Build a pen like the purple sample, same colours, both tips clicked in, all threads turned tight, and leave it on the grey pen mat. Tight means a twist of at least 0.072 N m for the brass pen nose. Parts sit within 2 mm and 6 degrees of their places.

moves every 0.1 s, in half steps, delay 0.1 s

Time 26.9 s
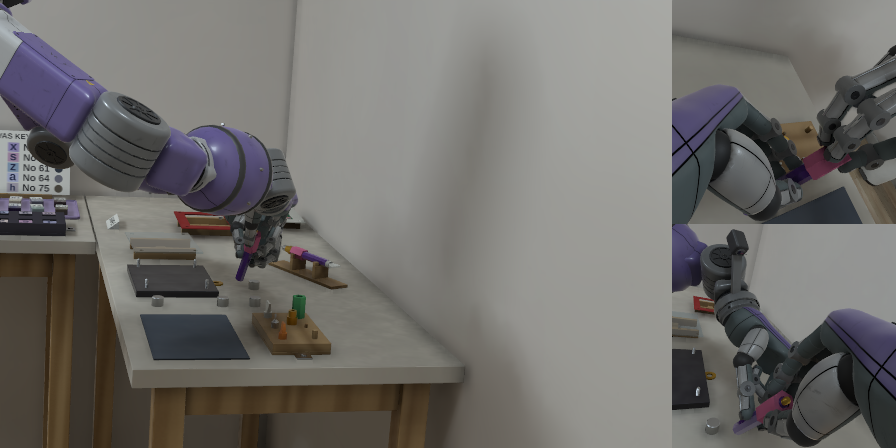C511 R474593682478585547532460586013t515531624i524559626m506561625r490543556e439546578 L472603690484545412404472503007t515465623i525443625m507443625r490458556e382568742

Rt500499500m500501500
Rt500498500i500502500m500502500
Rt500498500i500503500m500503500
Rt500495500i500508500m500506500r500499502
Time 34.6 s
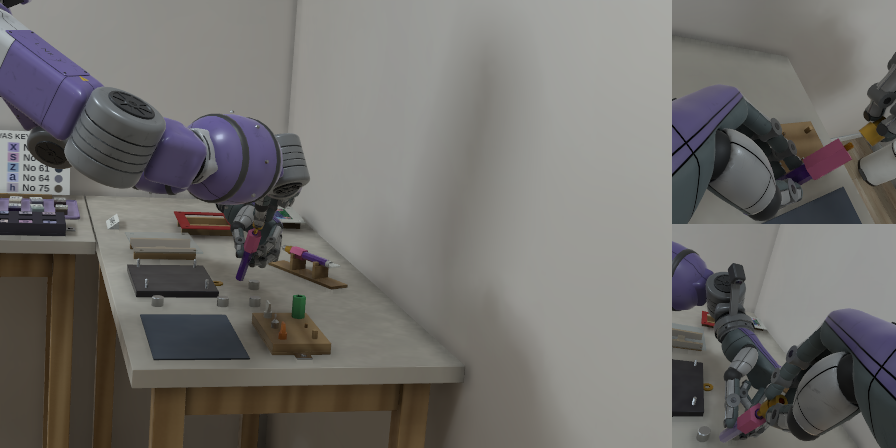C511 R476584676478583551522454586003t515536624i524554626m506555625r490543556e438544574 L472603690484545412404472503007t516465623i525443625m507443625r490458556e382568742

Rt502508498i498494498m500496498
hold
R500502502
R500502502502502498500
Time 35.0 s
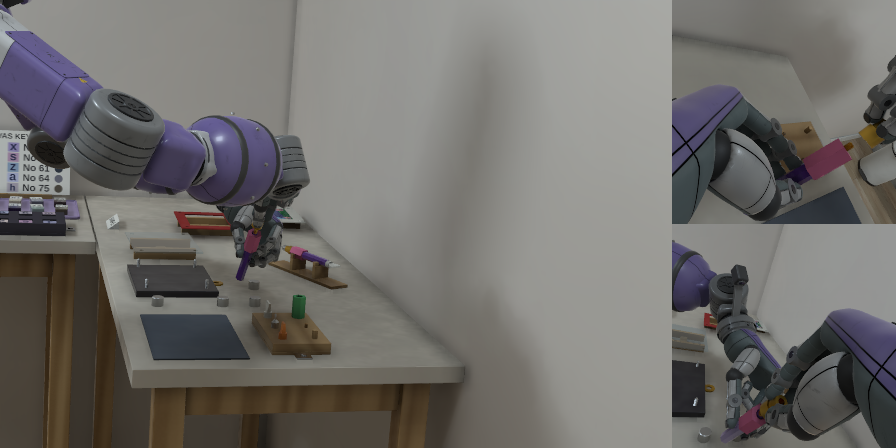C511 R476584676479583551522453586004t515536624i524554626m506555625r490543556e438545575 L472603690484545412404472503007t516465623i525443625m507443625r490458556e382568742

R498502502503504495500
R498504502503504495500
R498504502505504495500
R498504502505504495500
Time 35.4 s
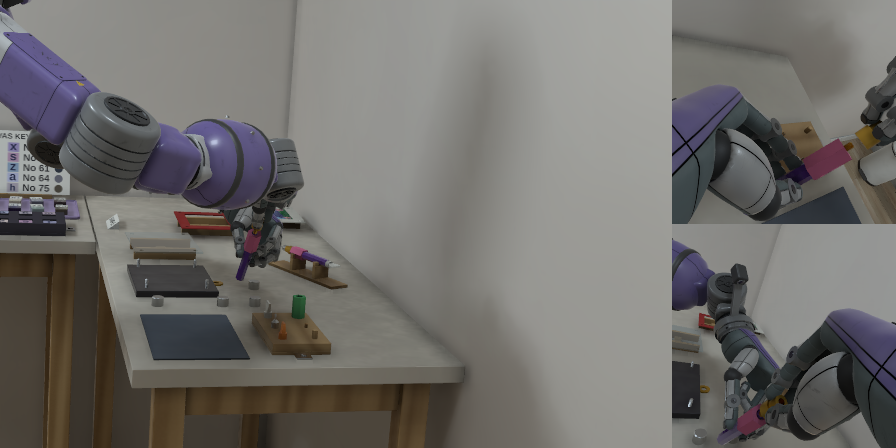C511 R476585676482583553522451584004t515536624i524554626m506555625r490543556e437546574 L472603690484545412404472503007t516465623i525443625m507443625r490458556e382568742

R498504502505504495500
R497504503505504495500
R497508505
R497510505
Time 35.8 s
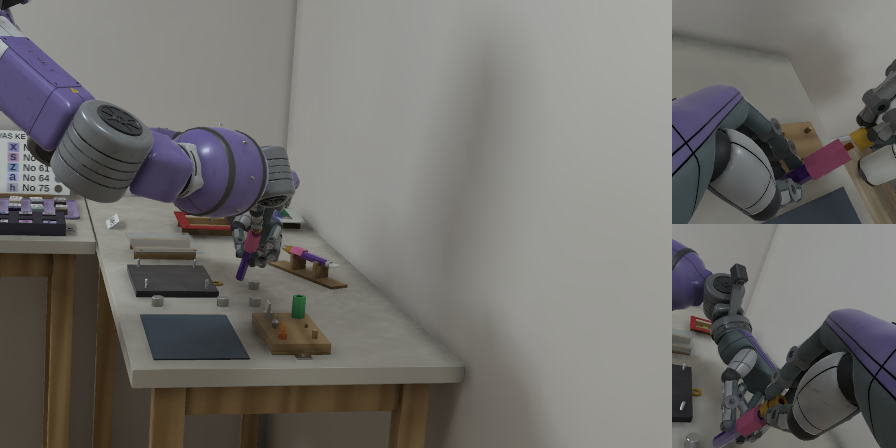C511 R476586677487581557523447582004t515536624i524554626m506555625r490543556e435548573 L472603690484545412404472503007t516465623i525443625m507443625r490458556e382568742

R499510506
hold
hold
Rt501510497
Rt501511497m500495498
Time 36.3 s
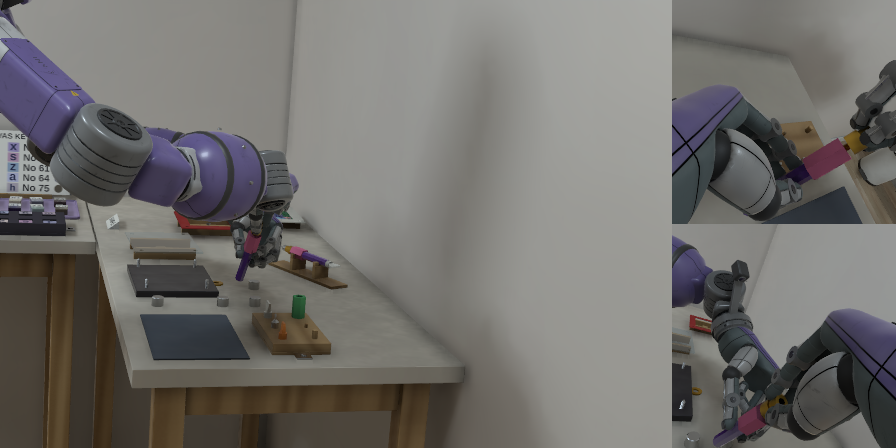C511 R476587678487581557523447581004t515536624i524554626m506555625r490543556e434549573 L472604690484545412404472503007t515465623i525443625m507443625r490458556e382568742

Rt502512496i498493498m500495497
R498502502e487524505
Rm500494497e477540511
Re474546517
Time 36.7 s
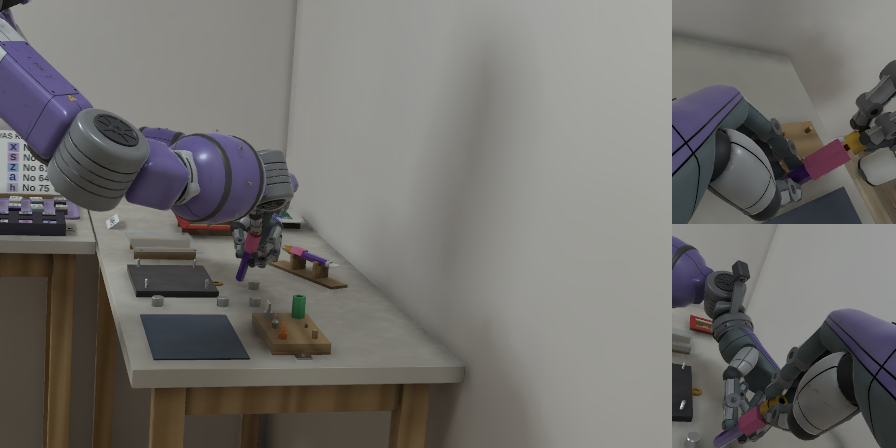C511 R475587678487581557523447581003t515537624i524555626m506555625r490543556e433551574 L472604690484545412404472503007t515465623i525443625m507442625r490458556e382568742

Re473544521
Re472544524
Re471542528
Re470542532
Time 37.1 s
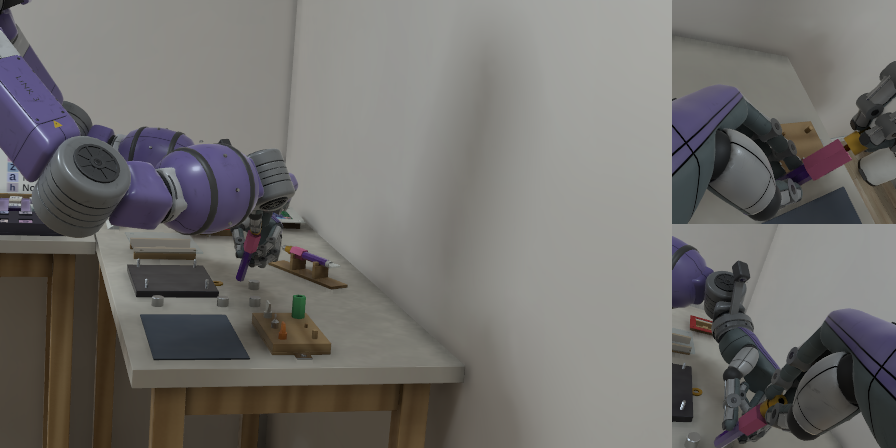C511 R475587678487581557523447581004t515536624i524555626m506555625r490543556e428560578 L472603690484545412404472503007t515465623i525443625m507443625r490458556e382568742

R500504500497510505500
R500504500493524515500e484512490
R498502500488540524500
R495502503485552529500e481508483
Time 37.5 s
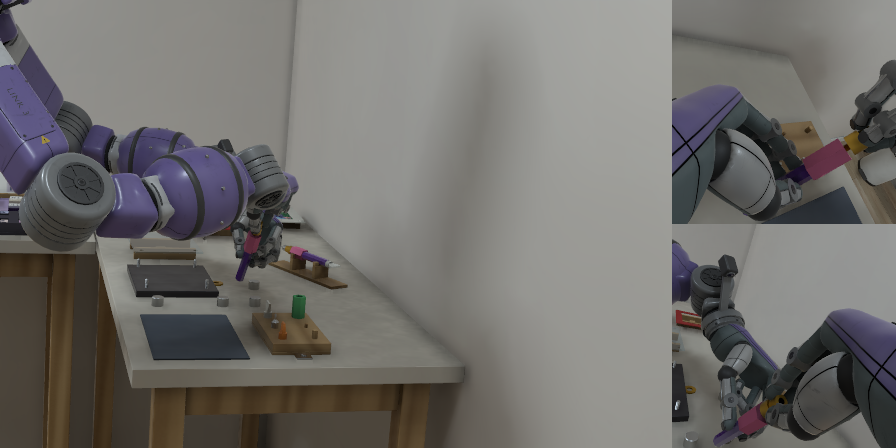C511 R476587678488582556536452580004t515536624i524554626m507555625r490543556e423566580 L472604690484545412404472503007t515465623i525443625m507443625r490458556e382568742

R495500503484560535500e470524506
R497502505483566537500
R499504504481570541500
R502502502481570541500
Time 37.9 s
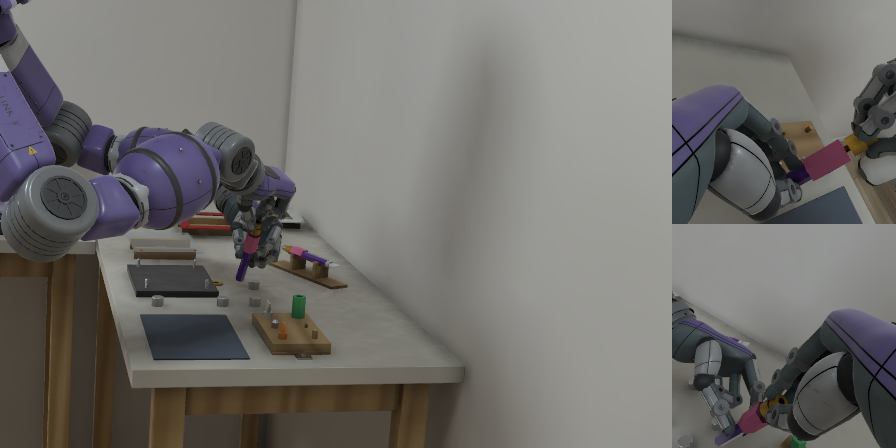C511 R475587678490586550577475559004t515536624i524554626m507555625r490543556e418570580 L471604690484545412404472503007t515465623i525443625m507443625r490458556e382568742

R502500502485558531500
R500500502493530515500
hold
hold
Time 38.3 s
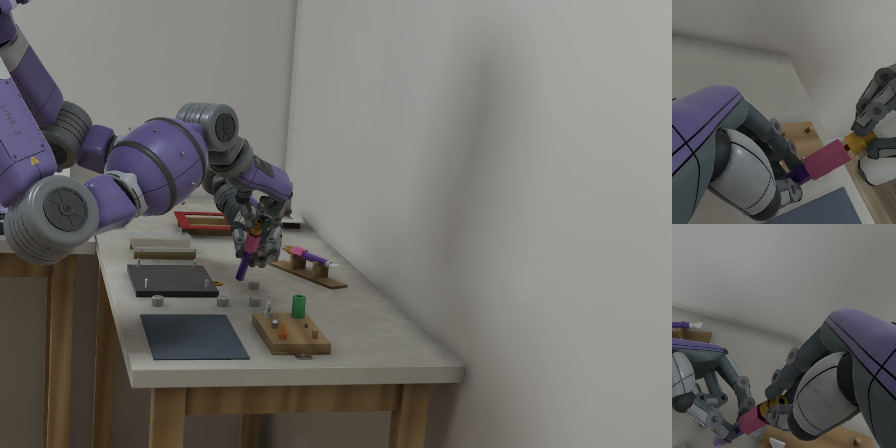C511 R475587678490588547595494531004t515536624i524554626m507556625r490543556e416574590 L472603690484545412404472503007t515465623i525443625m507443625r490458556e382568742

hold
hold
R503502503504492511500t501506499i499496499m500497499
R506502501508486520500t499500500i500499500m500499500
R506500501507486516500t500499500i500501500m500501500
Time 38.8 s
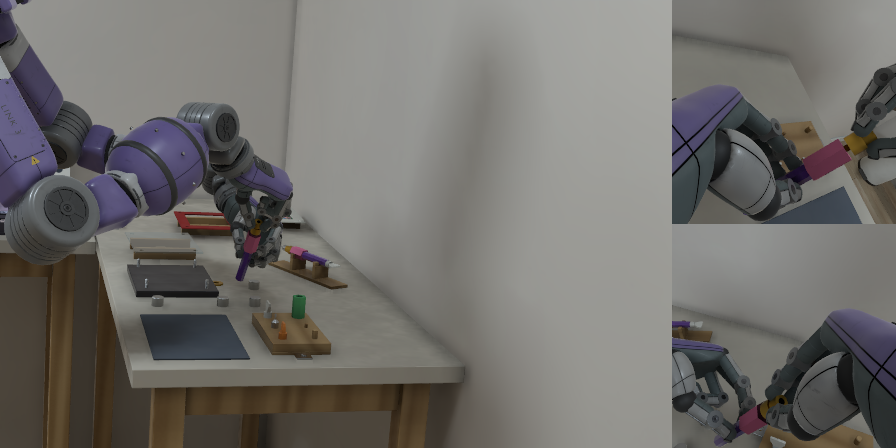C511 R475587678486587547594497533004t515536624i524554626m507556625r490543556e417573590 L471603690484545412404472503007t515465623i525443625m507443625r490458556e382568742

R502500500503486503500t500499500i500502500m500502500
R500500502507474489500t501499500i500503500m500503500
R500502502509456479500t501498500i500504500m500503500
R500502502511436470500t501493500i501513500m500508500r500498504
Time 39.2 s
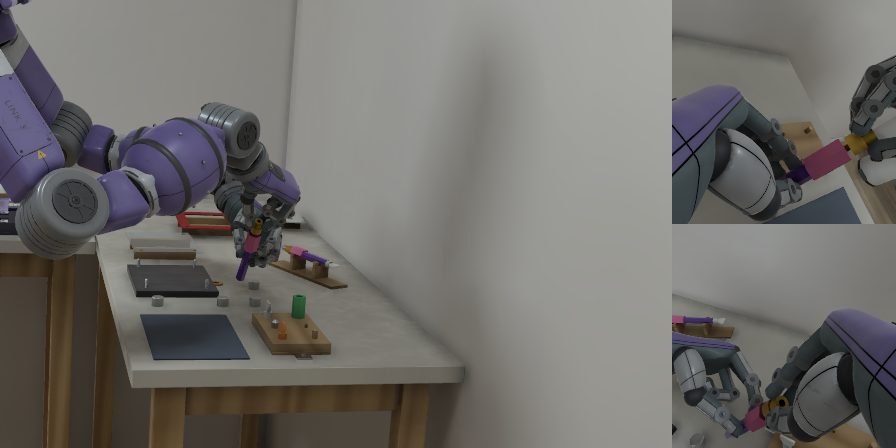C511 R476587678477584548589498546008t514533625i524556626m507557625r490543556e420571588 L472603690484545412404472503007t515465623i525443625m507443625r490458556e382568742

R500500502515420460500t500492499i500511499r500499505
R502500502516412454500t500495499i500506499r500499505
R500500502515408452500t500500499i499500499r500499506
R497498503513408450500t500502500
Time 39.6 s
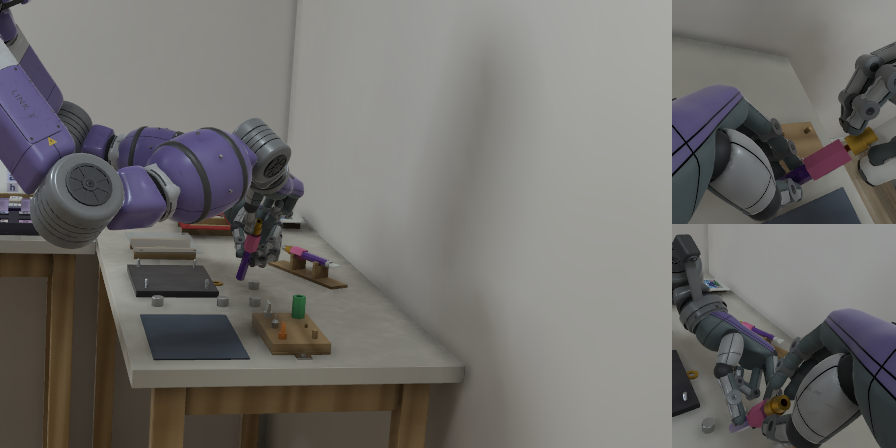C511 R475587678475587542548473584025t515526624i524567626m507565625r490542560e426566586 L472603690484545412404472503007t515465623i525443625m507443625r490458556e382568742

R497498503514406448500r500499504
R496500501514406446500i500499500
R496500501515408442500t500501500
R494500501516406440500
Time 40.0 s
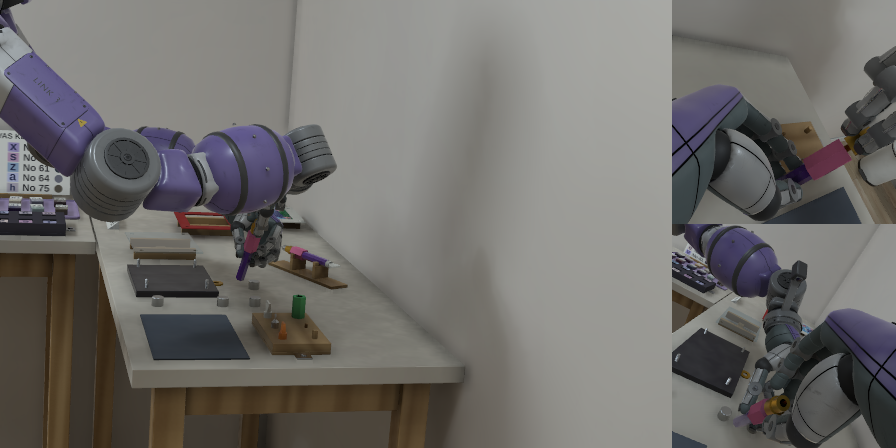C511 R475588679482591536473460588022t515528624i523565625m507565625r490540566e435558598 L472603690484545412404472503007t515465623i525443625m507443625r490458556e382568742

R494500501516408438500e535450545
R496502499516410436500
R497504495518412436500
R497504495520414439500e515472505
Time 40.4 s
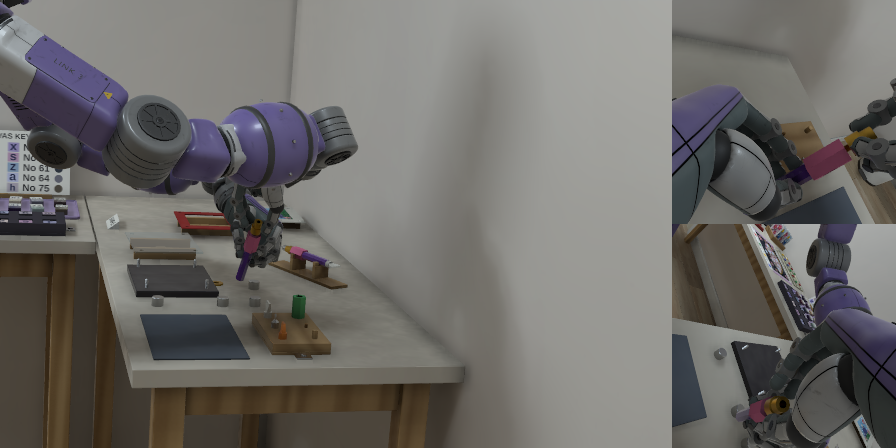C511 R475588679499591541411480542021t515529624i524565625m507565625r490540566e442549607 L472603690484545412404472503007t515465623i525443625m507443625r490458556e382568742

R499504496522412439500
R501504496517438459500
R500502500508472481500e503492495
R500500500
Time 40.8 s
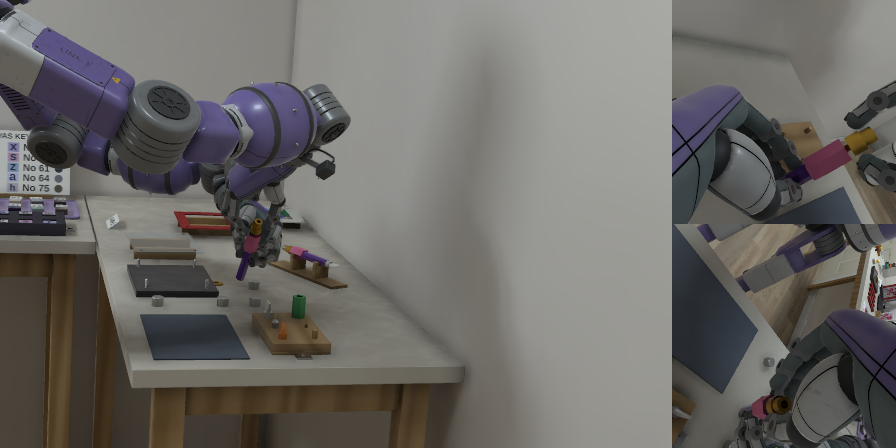C511 R474588678506583556403517485021t515529624i524565625m507565625r490540566e444544608 L472603690484545412404472503007t515465623i525443625m507443625r490458556e382568742

R500498500500500500500
hold
hold
Rm500499500
R500500500500502500500t500504500i500496500m500495500
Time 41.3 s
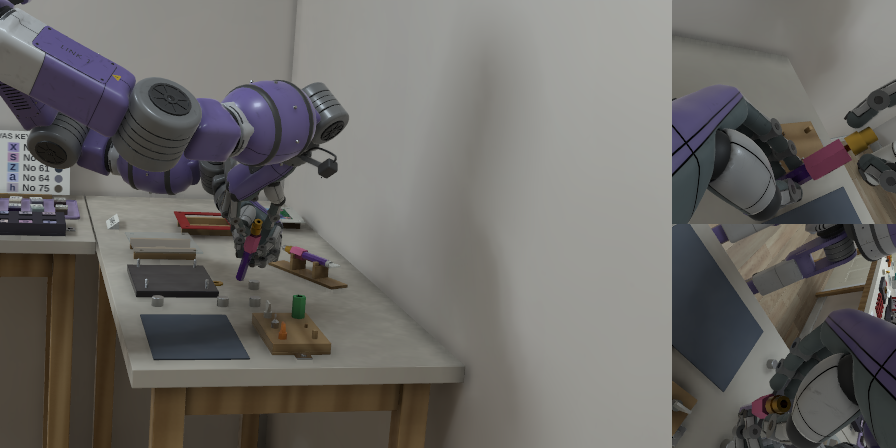C511 R474588678507582556403519483021t515529624i524565625m507565625r490540566e445544607 L472603690484545412404472503007t515465623i525443625m507443625r490458556e382568742

hold
R500502500498502500500t500504500i500495500m500495500
Rt500504500i500495500m500494500
R498500500500502502500i500495500m500495500
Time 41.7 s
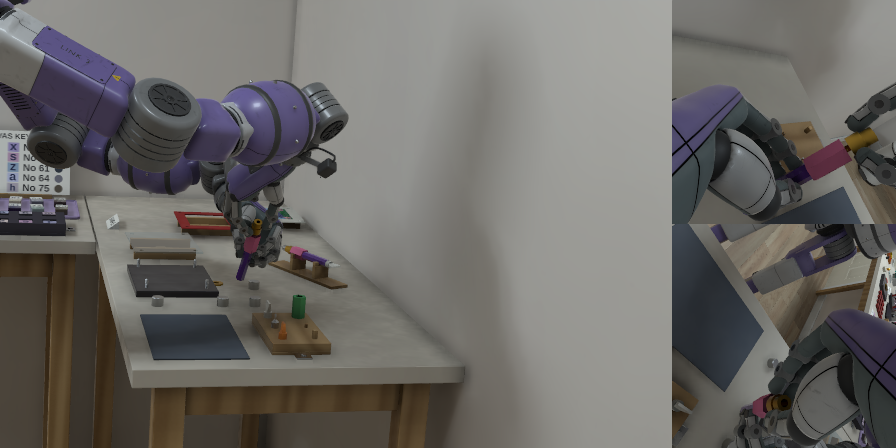C511 R475588678507583556403519484013t515532624i524560625m507560626r490540566e445544607 L472603690484545412404472503007t515465623i525443625m507443625r490458556e382568742

R498500500499508506500t500499500i500495500m500499500
R500500502495520511500t500503499i500499499m499498498
R501498504488548526500t501509498i499498499m499496498r500500498
R501496506480578543500t502512497m500495498r500500497
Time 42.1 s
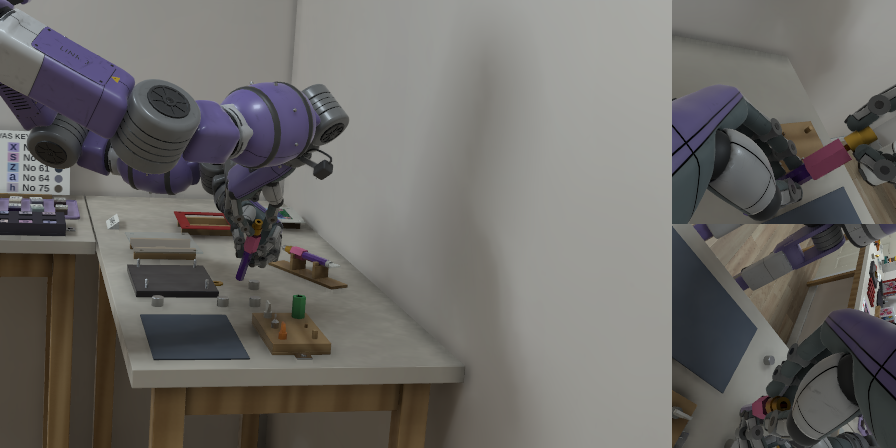C511 R474588679508585552401513495011t514531624i524557625m506558625r490540566e444544607 L472603690484545412404472503007t515465623i525443625m507443625r490458556e382568742

R501498506476592554500t502509498m500496499
R501498504477596556500t501509498i499496499m500495498r500500497
R503498505477594554500t501510497i499495498m500494497r500500497e488524464
R505500505476596554500t501511497i499494498
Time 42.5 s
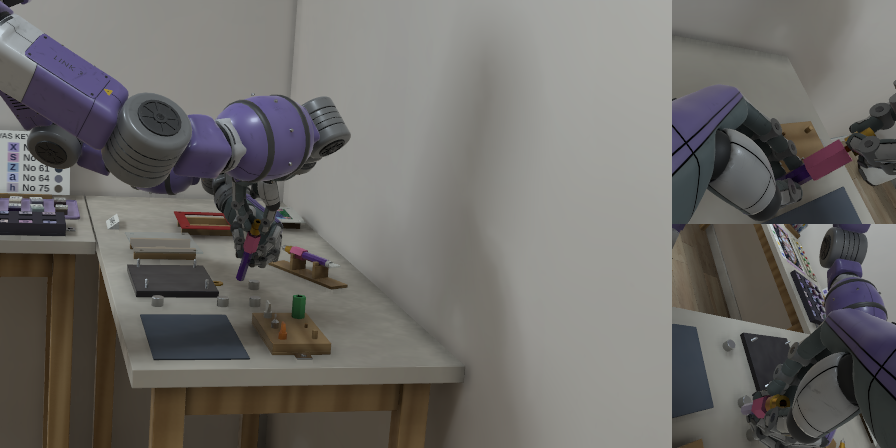C511 R475588679502594533421481559010t515533624i524558626m506558626r490540562e442549604 L472603690484545412404472503007t515465623i525443625m507442625r490458556e382568742

R505500503476594554500t501511496m500493497r500501497
R505500503477594554500
R506502501477596554500r500501497
R504504501475596556500
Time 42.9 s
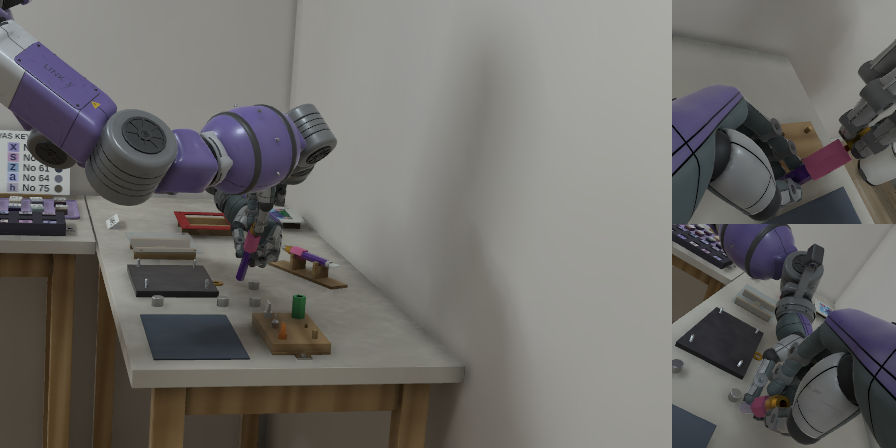C511 R475588679481596521488476596009t515533624i524558625m507558626r490541559e439553596 L472603690484545412404472503007t515465623i525443625m507443625r490458556e382568742

R504504499476594554500e492502463
R504504499476594554500r500501498
R505504497477596556500
R503504497477598556500
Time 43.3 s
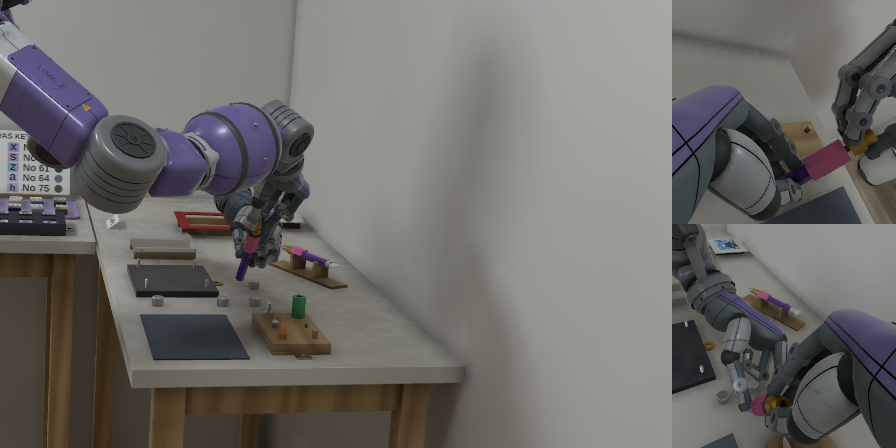C511 R475588679460588526558503581009t515533624i524558625m507558626r490542556e437554588 L472603690484545412404472503007t515465623i525443625m507443625r490458556e382569742

R503504497476596554500
R501504496475596556500
R499504496475594556500
R499504496476594554500
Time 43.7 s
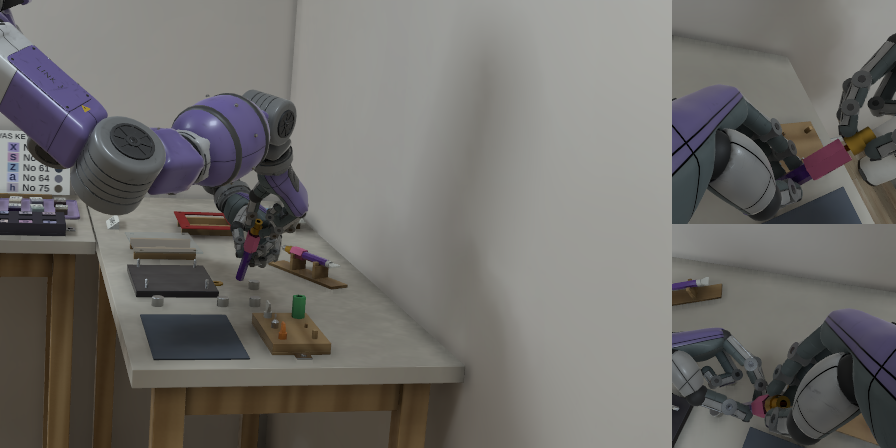C511 R476588679451575544587543523009t515533624i524558625m507558626r490543556e436555589 L472603690484545412404472503007t515465623i525443625m507443625r490458556e382568742

R497504495476596554500
R497504497475596556500
R495502497475596558500e509494551
R492502498475596558500
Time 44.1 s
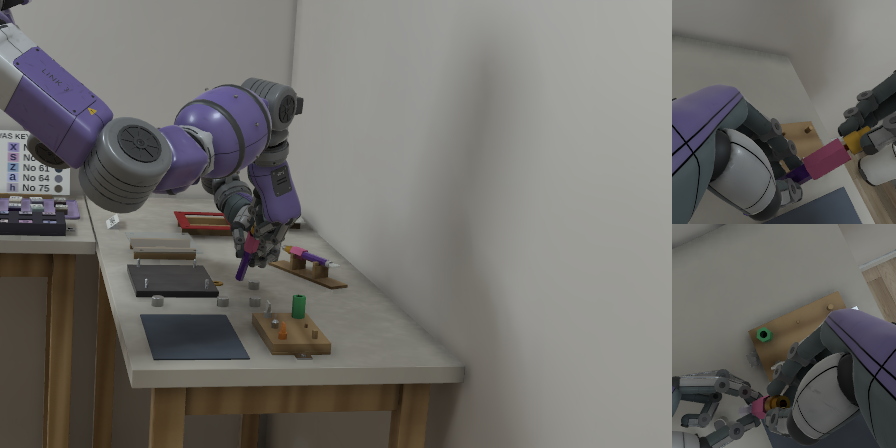C511 R476589678461566564556572460009t515533624i524557625m507558626r490543556e437556596 L472603690484545412404472503007t516465623i525443626m507443625r490458556e382568742

R492500498475596558500e507492551
R492502500476586552500e515480534
R494500501484556533500e515478516
hold
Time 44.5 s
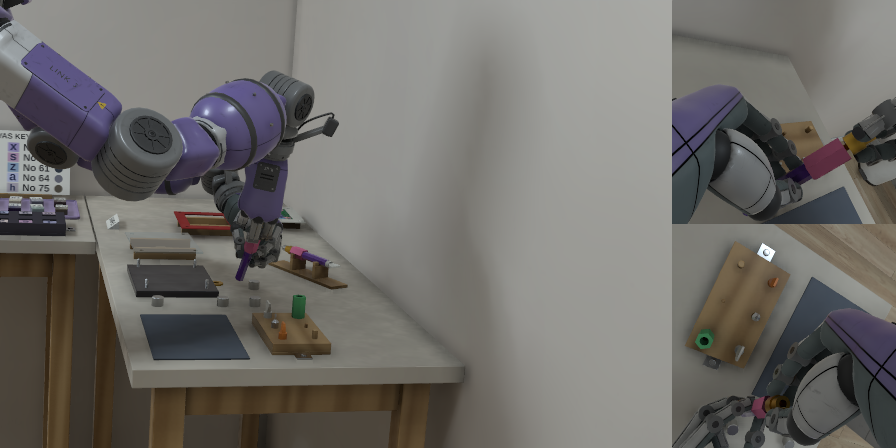C511 R475589678482567572490572431009t515533624i524557625m507558626r490543556e439553605 L472604690484545412404472503007t516465623i525443626m507443625r490458556e382568742

hold
hold
R500500502
Rt501508498i499496499m499495498
Rt500503499i500499499m500498499
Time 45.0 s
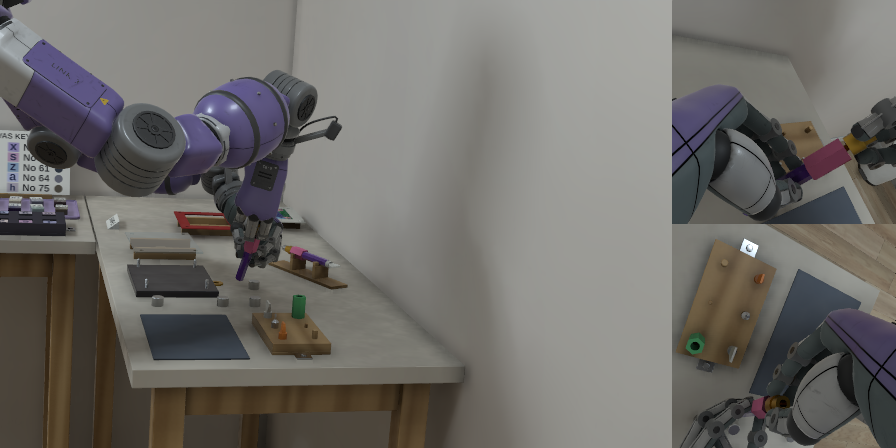C511 R475589678483567572485571431009t515533624i524557625m507558626r490543556e440552605 L472603690484545412404472503007t516465623i525443626m507443625r490458556e382568742

R500500500500498500500t500499500i500501500m500501500
R500502500503490495500t500499500
R502502502507476485500t500498500i500502500m500503500
R504502501513448470500t500498500i500503500m500503500
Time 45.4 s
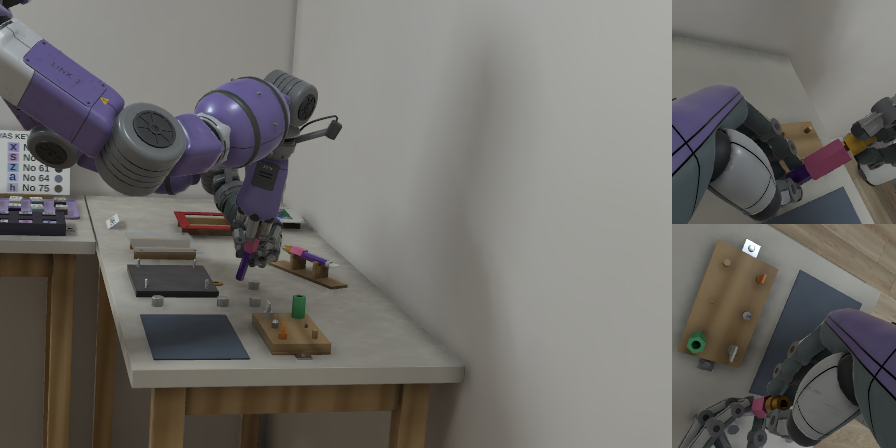C511 R475589678481567572489571431012t515532624i524559625m507558626r490543556e440552605 L472603690484545412404472503007t516465623i525443626m507443625r490458556e382568742

R506500501520422455500t500496500i500505500m500505500
R505498503524408448500i500503500m500503500
R505498503524406446500t500499500i500503500m500504500r500499504
R505498505524406446500m500502500r500498506
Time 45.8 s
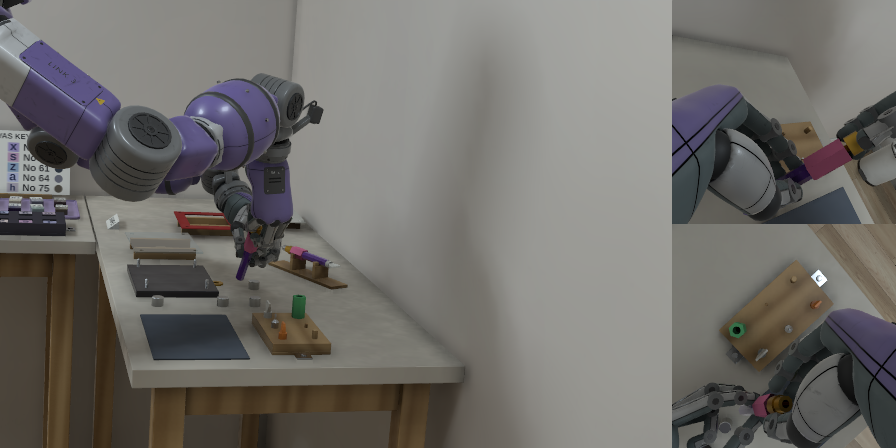C511 R475589679464565567543575449020t515528624i524563625m507563626r490543556e440552598 L472603690484545412404472503007t516465623i525443626m507443625r490458556e382568742

R503498505524406446500r500498508e496496456
R501496506524406446500
R501496506524408446500r500500504
R499496506524408446500
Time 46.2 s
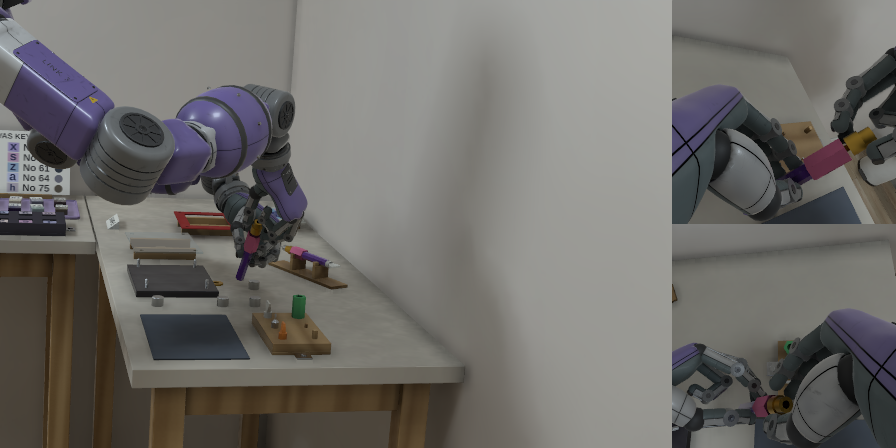C511 R476589679451573548585551509021t515529624i524564625m507565626r490540563e439552589 L472603690484545412404472503007t516465623i525443626m507443625r490458556e382568742

R497496503525404444500r500500502
R497496503524406446500
R497498503524406446500
R495498503524406446500
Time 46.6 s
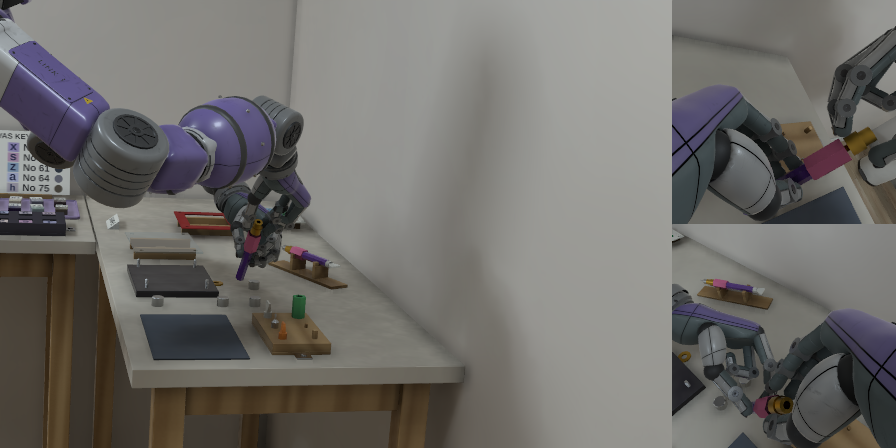C511 R475588679456585529569511571021t515529624i524564625m507565626r490540566e438552586 L472603690484545412404472503007t516465623i525443626m507443625r490458556e382568742

R493498503524406446500
R494498501524406446500
R492498498524406446500
R495500497524406446500
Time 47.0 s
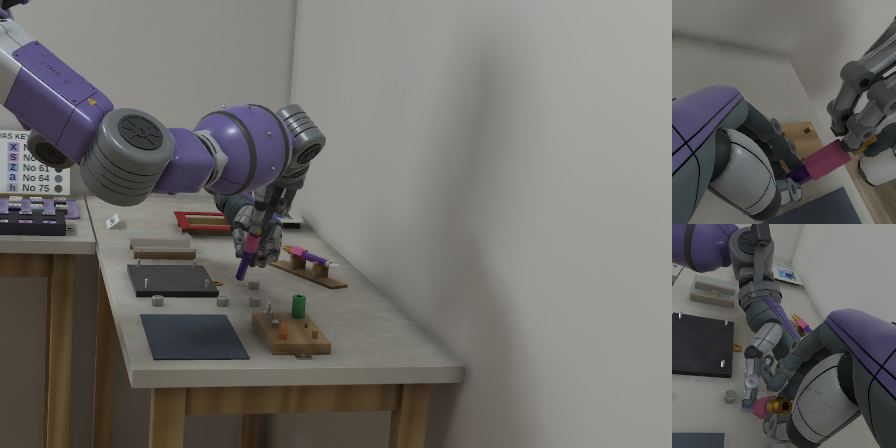C511 R475588680476595521505479598021t515529624i524564625m507565626r490540566e439552592 L472603690484545412404472503007t516465623i525443626m507443625r490458556e382568742

R495500497523406444500
R495500497523406444500
R495502495523404444500e518472537
R497504495524404446500
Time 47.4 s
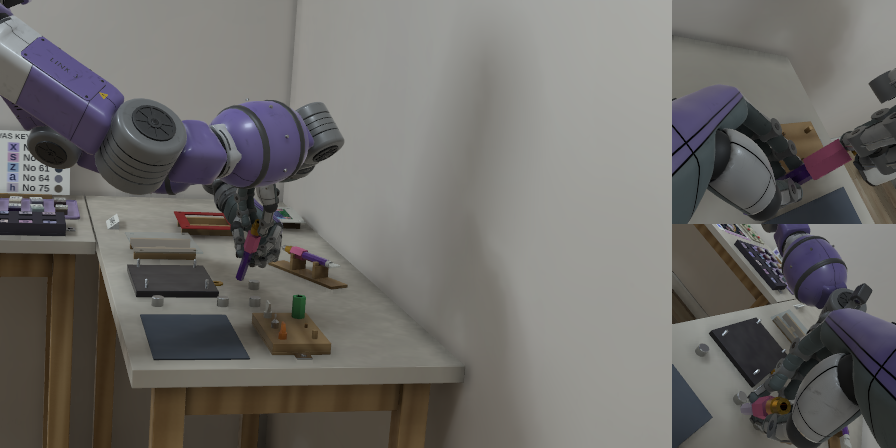C511 R474588679499596529434477571021t515529624i524564625m507565626r490540566e442549600 L472603690484545412404472503007t516465623i525443626m507443625r490458556e382568742

R499502494524404446500
R499504494523404446500
R501504494522412450500
R500502498513444468500
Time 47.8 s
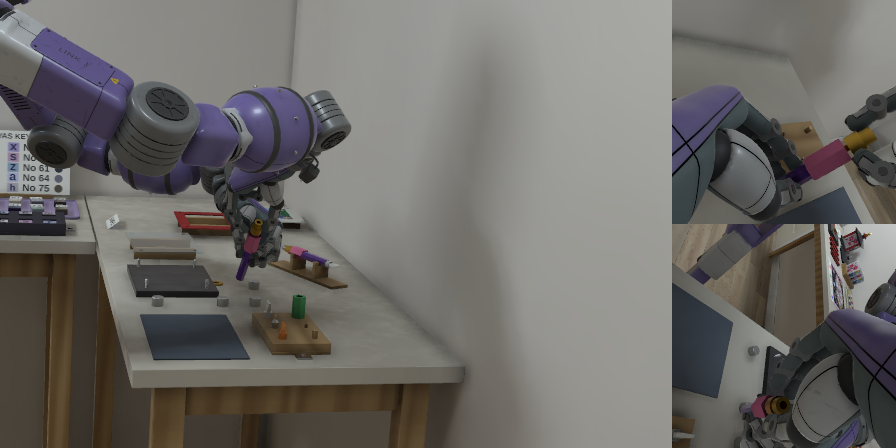C511 R474588679508587549400505507021t515529624i524564625m507565626r490540566e444544606 L472603690484545412404472503007t516465623i525443626m507443625r490458556e382568742

R500500498505480487500
R500500500
R500500500
Rt500502500i500497500m500497500
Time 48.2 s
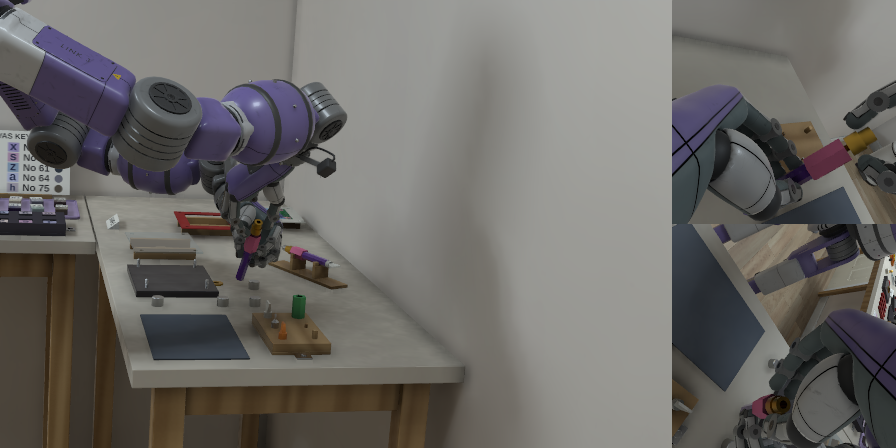C511 R474588678508582556404520483021t515529624i524564625m507565626r490540566e445543606 L472603690484545412404472503007t516465623i525443626m507443625r490458556e382568742

R500500500502502502500t500504500i500495500m500494500
Rt500504500i500495500
R500502498502502500500t500504500i500495500m500494500
R500500500502502500500t500499500i500495500m500494500
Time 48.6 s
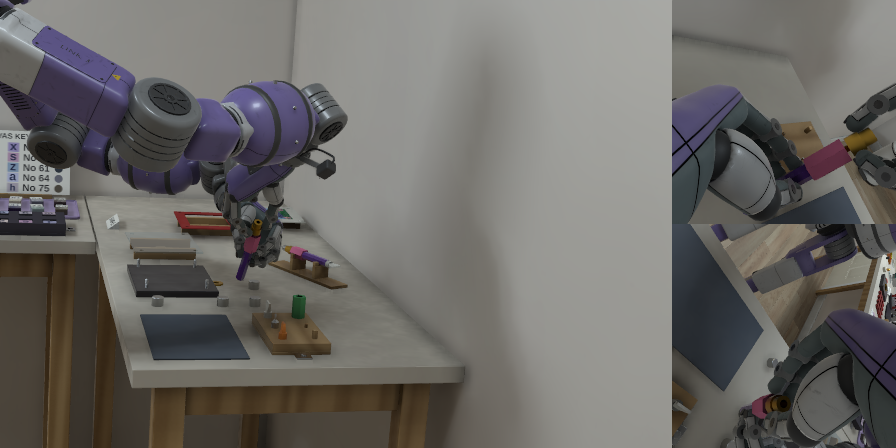C511 R474589679507582557403519484014t515531624i524560625m507560626r490540566e445544606 L472603690484545412404472503007t515465623i525443625m507443625r490458556e382568742

Ri500495500m500499499
R500500500500502502500i500494500
R500502500497508505500t501503500i499499500m500497499
R500500502495518511500t501508499i499498499m499495499r500500499
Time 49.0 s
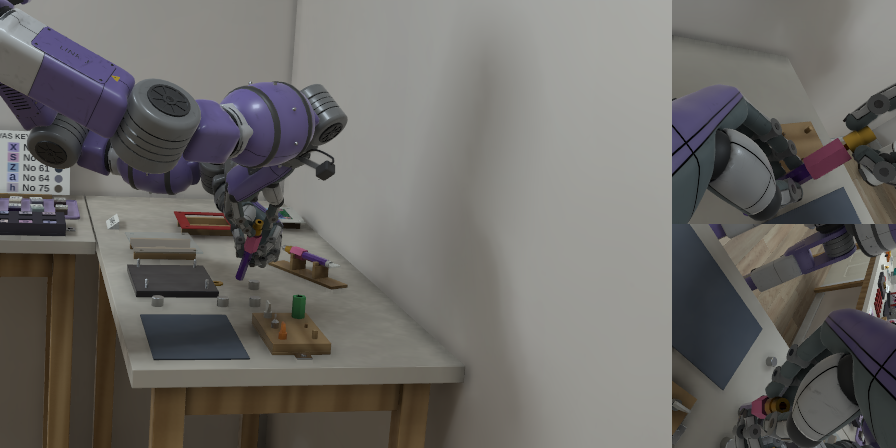C511 R474588678508582557403519486012t515530624i524556626m507558625r490540566e445544606 L472603690484545412404472503007t516465623i525443626m507443625r490458556e382568742

R499498504488548528500t501509498r500500497e499504494
R501498506480576545500t501509497i499497498m499495498
R503498507477592554500t501509497m500494497r500500497
R503498505477596556500t501510497i499496498m500493497r500500497
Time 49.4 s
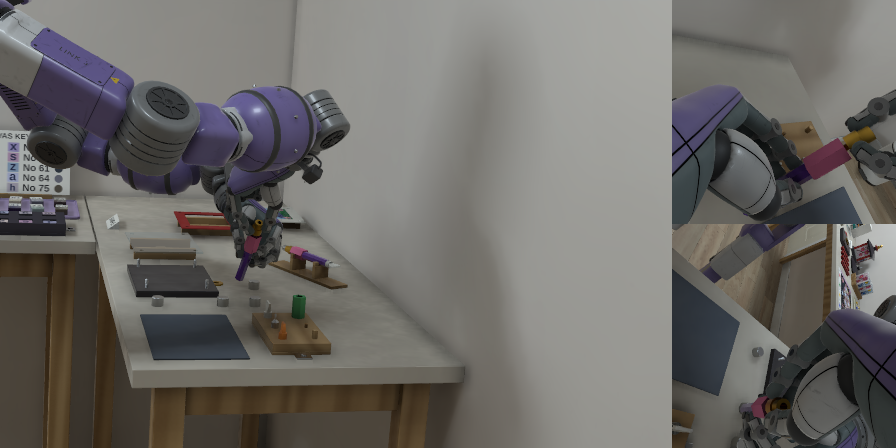C511 R474588679508588547402500517010t515532624i524555625m506557626r490540564e444545605 L472604690484545412404472503007t516465623i525443626m507443625r490458556e382568742

R503500505477594556500t501511497m500492497
R505500505475594556500t501512497r500500497e486520460
R505500503475592556500r500501497
R506502501475596556500
